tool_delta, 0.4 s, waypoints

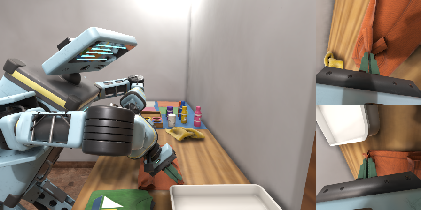R 79 422 685, 67 74 1, -74 67 -2, 3. L -1 414 954, 62 78 2, -76 61 -24, 4. Base. Camera 455, 0 22 98, 100 -2 0

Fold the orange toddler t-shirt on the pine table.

R500502499500500500497 L500502500500500500501 B500500500
